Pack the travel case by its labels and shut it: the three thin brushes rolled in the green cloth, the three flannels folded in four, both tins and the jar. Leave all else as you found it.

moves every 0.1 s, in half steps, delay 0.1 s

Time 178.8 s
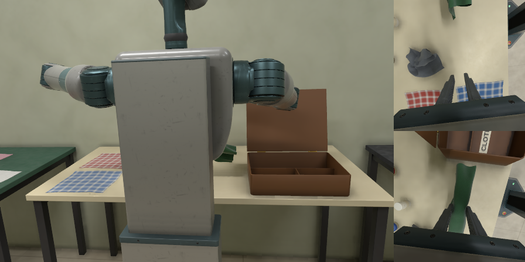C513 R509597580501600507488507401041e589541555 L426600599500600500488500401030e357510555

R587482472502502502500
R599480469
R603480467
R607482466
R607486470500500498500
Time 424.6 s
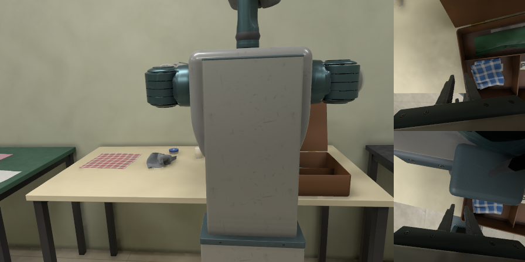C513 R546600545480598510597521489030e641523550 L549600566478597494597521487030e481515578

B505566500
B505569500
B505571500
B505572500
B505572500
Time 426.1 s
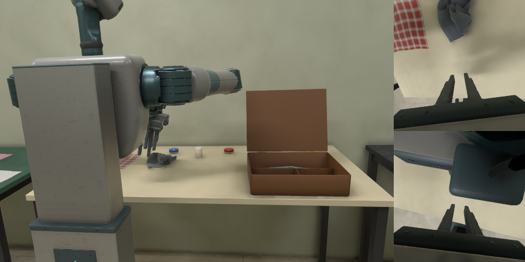C513 R434600567481598510597520489030e530523572 L437600588479598494597520487030e369515600

B504551500
B503546500
B503542500
B503537500
B502531500
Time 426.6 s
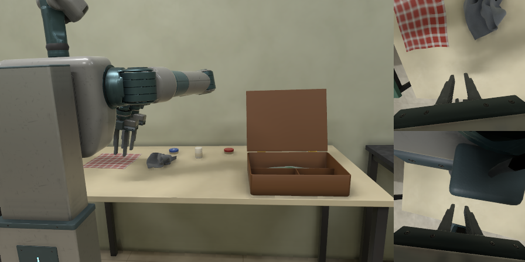C513 R407600572481598510597520489030e503523577 L410600594479598494597520487030e343515605

B501525500
B501520500
B501515500
B501509500
hold
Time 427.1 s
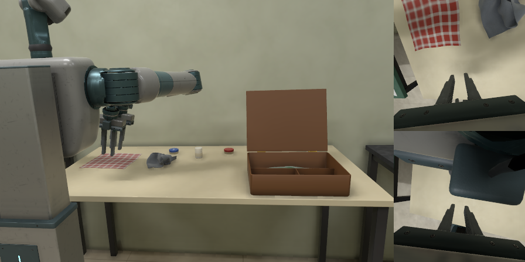C513 R395600574481598510597520489030e490523580 L397600596479598494597520487030e330515607

hold
hold
hold
hold
hold
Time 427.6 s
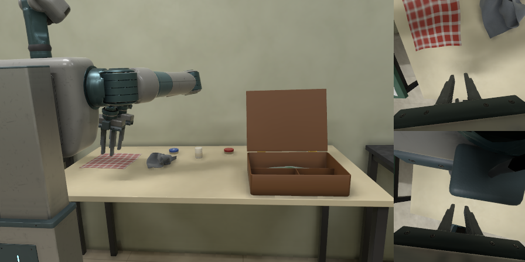C513 R394600575480598510597521489030e490523580 L397600596478597494597521487030e329515608

R501500506498508498500 L481500512500508496500
R503502512496516498500 L463502528497518494500
R504502520494524499500 L443502547495528490500
R505504524492530497504 L430504556495536489504
R507504527490534497500 L422504563495540489500
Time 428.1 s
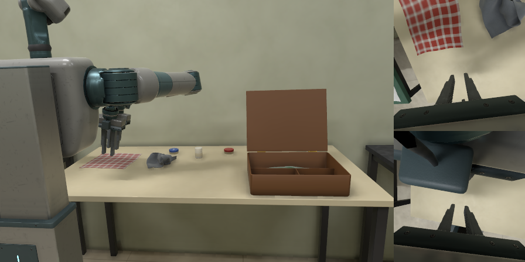C513 R395601576482598510596520482030e490524580 L392600600481598495596518479030e322515608

R509504529489536495500 L419504565496540486497
R509504529491536495497 L419504567496542486500
R509504531491536495500 L419504565497542488500
R510504533491536495500 L421506565497542488500
R510506537492538497500 L425506565499542488500
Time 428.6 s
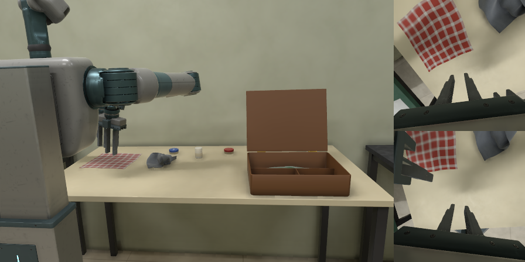C513 R397602583487599506589515456031e489524580 L376602615489599496586507450031e301517606

R509508543494540497500 L432508562499544490500
R506510554494540497500 L444510558499544492500
R505514566494542497500e485504508 L456514555499544494500
R506516576494542497504 L464516552501544494504
R507518580496544496500 L467518550501544494500
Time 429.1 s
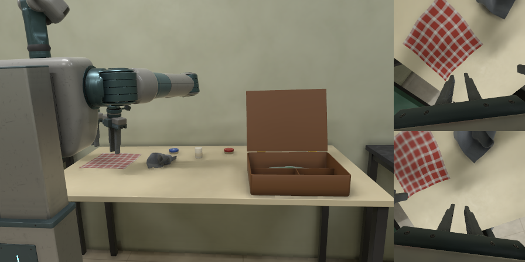C513 R398604593491600503573509432031e487526581 L362604628495600497567501426031e286519603

R507518582496544496497 L469518550502544496497
R505518580498544498500 L469518548502544496500e492508497
R507518582498544498500 L471516547502544496500
R507518582498544496500 L469516548502544496500
R507518582498544496500 L469516548502544496500
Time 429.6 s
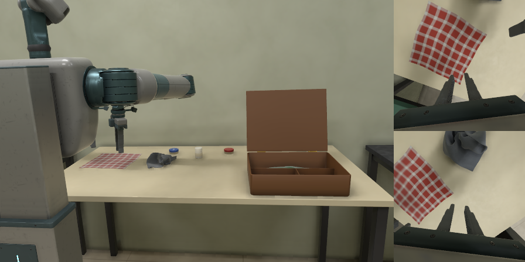C513 R399608611494600502547504412032e483528583 L355608639498600498539499408032e283521601

R505518582498544496500 L469518548502544496500
R505518582498544496504 L471520547502544496504
R507522586498544496500 L473522549502542496500
R508526590500544498500 L477526551502540498497
R508534594500542498497 L483534550502536498500
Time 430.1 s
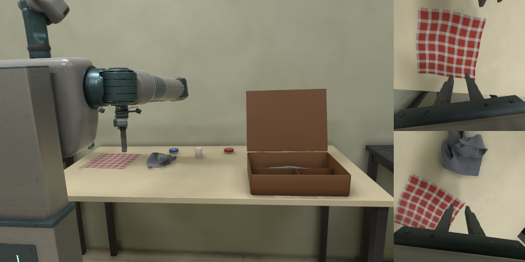C513 R401613631498600499513500401036e472532587 L348613651501600498505498400036e282526601

R509542596502540498500 L491542547502530500500
R507550586502534500500 L494550541502524500500
R508556574502528500500 L498554534502518500500
R507558549502518500500 L498558522
R503560528504510500500 L501558512502506500500
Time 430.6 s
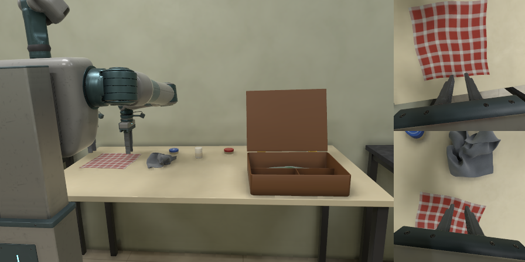C513 R402622648498600499488498401033e462537589 L346622660502600498486499401033e287531602

R501552510504504500500 L500554502
R502544502 L500544500
R500526500 L502526498
R500514498
L502502498
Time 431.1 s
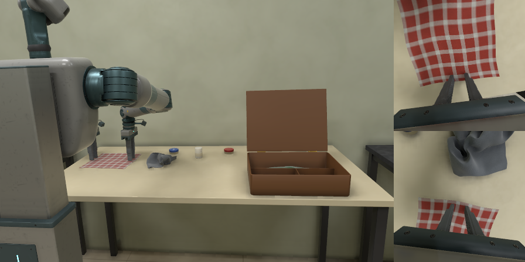C513 R402633652498600500484499401033e456543589 L346633662502600499483499401033e290538602

hold
hold
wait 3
R504496498 L504496496
hold
hold
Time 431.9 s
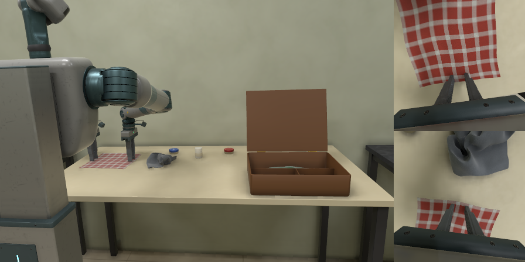C513 R402634652498600500484500401033e456544589 L346634662502600499483499401033e290538602

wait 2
R502498496 L502500498
R502500496 L502502498
R502502496 L502506498
R502504498 L502508498
L502508498
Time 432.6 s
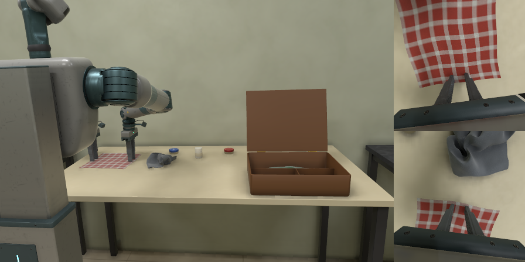C513 R403634652498600500484500401033e457544588 L346634662502600499483499401033e291538602

L500508496
R500500498
R500502498
R500504498500500500496 L500508498500500500495
R502506498
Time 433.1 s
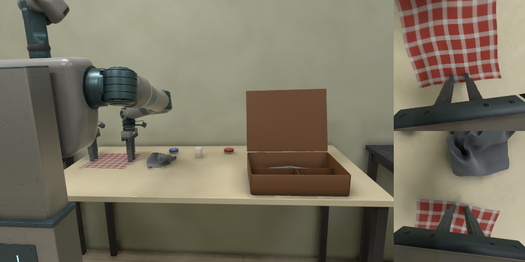C513 R403634652498600500484500401033e456544588 L346635662502600500484500401029e291539602

R502506498500500500495 L500506496
R502504498
R502504498500500500495 L500506498500500500496
hold
hold
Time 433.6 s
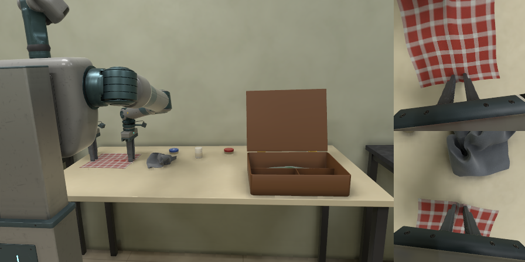C513 R403635652498600500484500401023e456544588 L347635662502600500484500401024e291539602

hold
R502504498500500500497 L500506498500500500495
hold
hold
hold
R502502498500500500495 L500506498500500500496
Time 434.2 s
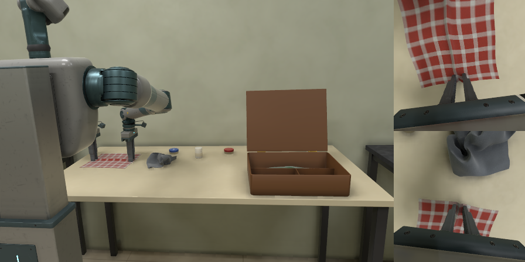C513 R403635652499600500484500401020e456544588 L347635662502600500484500401020e291539602

hold
R502504498
hold
R504504498500500500496 L500504498500500500495
hold
L500506498
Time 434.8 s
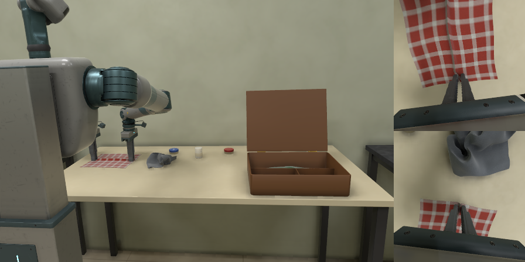C513 R403635652499600500484500401011e456544588 L347635662502600500484500401011e291539602

hold
R504504496500500500497 L500506498500500500497
hold
L498506498500500500503
hold
R504504498498500500497 L498508498500500500497
L498506498
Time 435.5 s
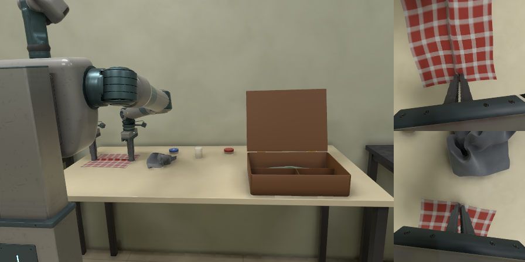C513 R403635652499600501484500401007e456544588 L347635662502600500483500401007e292539602

R504504498500500500505
R504506498500500500500
L498506498500500500506
R504504498500500500497
hold
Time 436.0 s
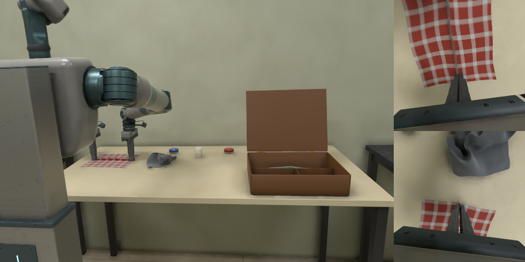C513 R403635652498600500484500401005e456544588 L347635662502600500483500401005e292539602

R504504498500500500505 L498508496500500500497
hold
R504506498500500500497 L498506496498500500506
hold
R504504498500500500505
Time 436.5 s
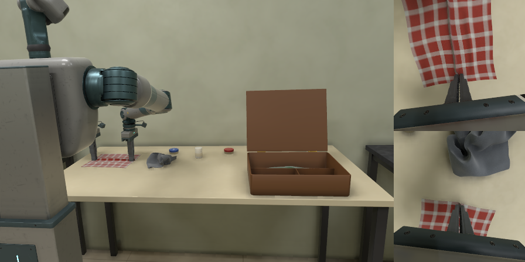C513 R403635652498600500484500401002e456544588 L347635662502600500483500401005e291539602

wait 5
L498508498
hold
hold
L498506496
R502506498
hold
hold
R504504496 L498506498500500500497
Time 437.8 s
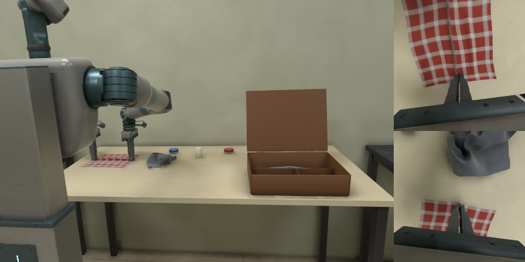C513 R403635652498600500484500401004e456544588 L347635662502600499483500401005e292539602

hold
L498508498500500500506
hold
L498506496500500502497
R502506498
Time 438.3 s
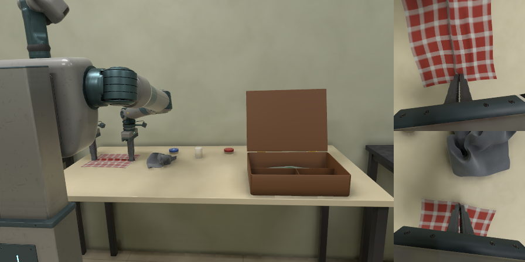C513 R403635652498600501484500401005e456544588 L347635662502600499483500401005e292539602

L498506496500500500506
hold
hold
R504504498
hold
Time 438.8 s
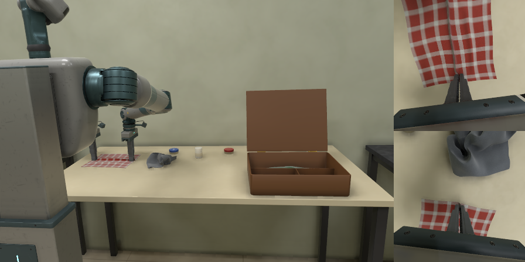C513 R403635652498600500484500401005e456544588 L347635662502600500483500401005e291539602

L498508496
hold
L498506496
hold
R502506498
hold
hold
R504504498
hold
hold
L498508496
hold
L498506496
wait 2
R504506498500500500497 L498506498500500502497
hold
R504504496
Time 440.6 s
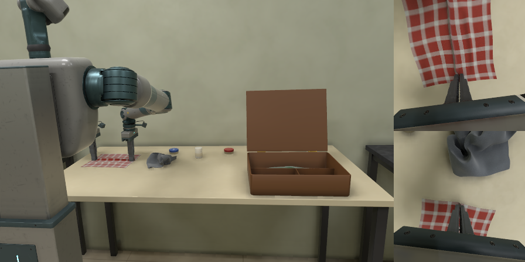C513 R403635652498600500484500401002e456544588 L347635662502600500483500401002e291539602

hold
L498508498
R502506498500500500504 L498506498498498500504
hold
R504504498
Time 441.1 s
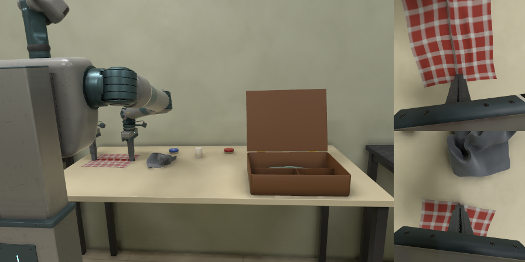C513 R403635652498600501484500401002e456544588 L347635662502600499484500401002e292539602

L498506498500500500500
hold
hold
R504492496 L498494496
R504480496 L498482496
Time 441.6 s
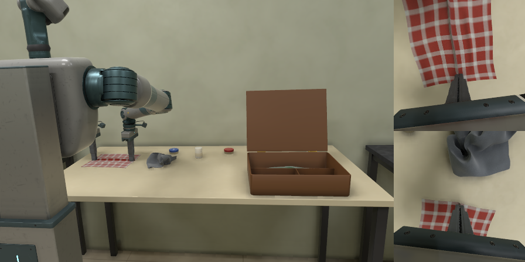C513 R403635652498600500484500401002e456544588 L347635662502600499484500401002e292539602

R502462498500502498500 L498464498
R502446498 L500446498502500502500
R502434496 L500434496
R502428496 L500426496
R502422498498500500500 L499424494
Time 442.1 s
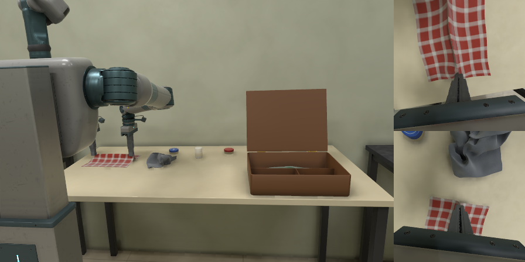C513 R403626652499600501483500401002e459540589 L347626662501600500483500401002e289534602

R502422496 L500420496
R502420496 L499420494
R501424492500498500500 L499422492500500500500
R500436480504498500500 L499436476504498500500
R498456466510498499500 L496456460510496499500
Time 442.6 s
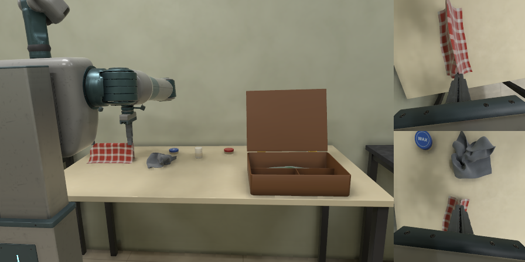C513 R403609652498600500484500401002e462531590 L346610661502600501484501401002e286526602

R499484452516496496500 L494484444516496498500
R496508444518496496500 L493506438518496498500
R495520440522496498500 L493522432520498498500
R495526438522498498500 L493526432522498496500
R493528436524498497500 L493528432524498495500e447514472
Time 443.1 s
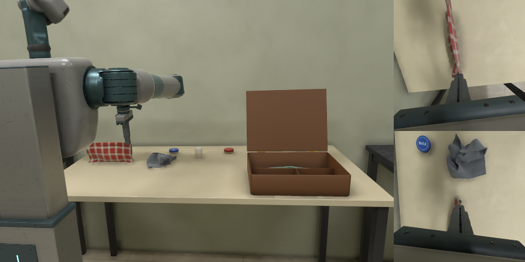C513 R402609641501599515486515402002e473528587 L345609649503599515486515402002e271523596

R493528436524498497500 L493528432524498495500e453516473
R493532436524498497500 L493532432524498497500e461520476
R495534436522500498500 L493536434524498497500
R495538436522500496500 L495538436522498498500
R495540438522500496500 L493540438522500496500
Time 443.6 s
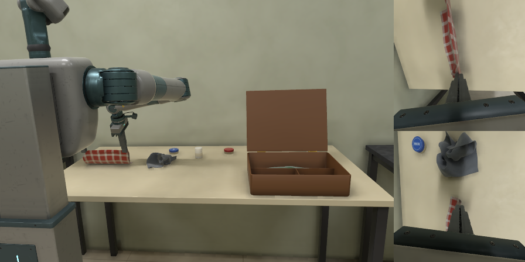C513 R400616628502595532487532406002e478532584 L343616635505595532488532406002e262528591

R493542440520500496500 L493540438520500496500
R493542440520500498500 L493540440520500498500
R494540442518500498500 L494542442518500498500
R494540444516500498500 L494542446516500498500
R497538450514500498500 L495538452514500498500
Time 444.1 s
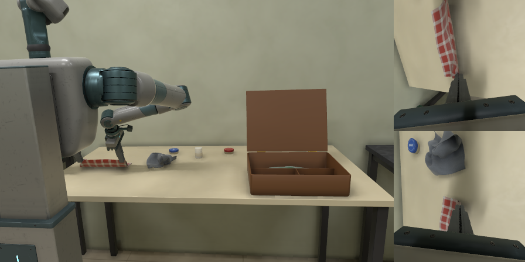C513 R399624617504590544488544411002e478540583 L342624624507590544489544411002e257536586

R497536456512500499500 L495534456512498499500
R498532462510500499500 L498530462510498499500e499534490
R498526468508500499500 L498526466510500499500
R499522474506500499500 L499520474508500499500
R500516478506500499500 L498518478
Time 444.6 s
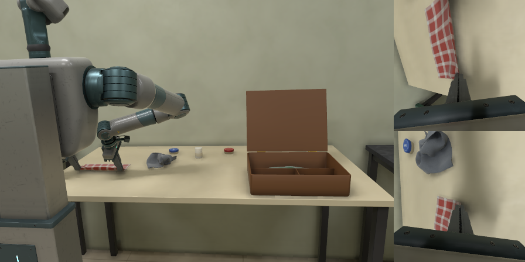C513 R398631609505586551489551415002e476549582 L341632616508586551490552415002e256545583

R498510486 L498510486
hold
R502500496
hold
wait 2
R502494500500500498514e496490504 L502494496500500500515
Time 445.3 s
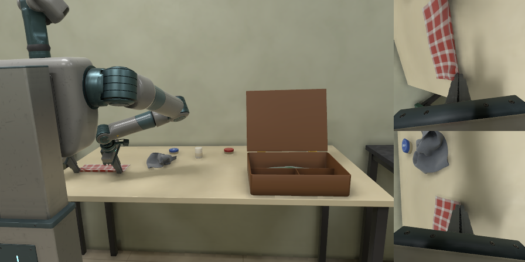C513 R397633606505585552489552416002e475552581 L341633614508585552490553416002e255548582

R502488498498500498521e497484506 L501488494496500500522
R498476480488500499500 L500472482490500501500
R496464466482500502507 L498464464482500502507
R492450467478492500500 L501450474478494500500
R491452471475484495505 L506450485473486497505
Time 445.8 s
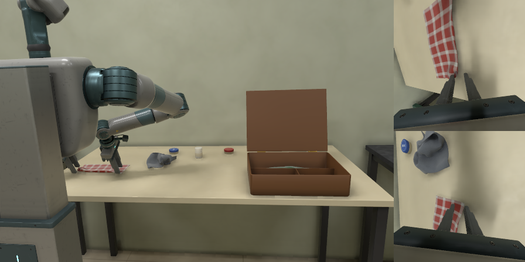C513 R397629604505588547489547412030e474548582 L340629611508588547490547413030e255545582

R490464483477474490500 L513462505473476495500
R487474493481468488505 L516472518475470493506e521470524
R488480499485462488500 L517478526479466492500e523476524
R486482502485460488506 L517480528481466492505
R488482501487460487500 L519482528481464492500
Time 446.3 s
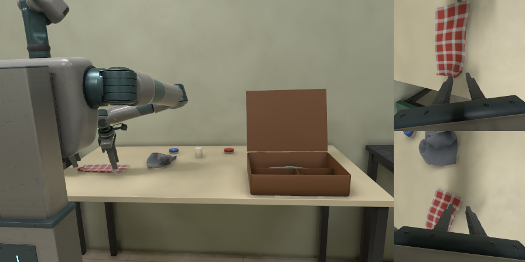C513 R394622602503594534511534407046e474538585 L343622613505595532509531405046e257537586

R486482500485460488505 L519482528481464492505
R488482501487460489500 L517482530481464494500
R488482501485460490505 L517482530481464496506
R488482501487460491500 L517482530481464496500
R486484502487460491506 L519484530484464498505
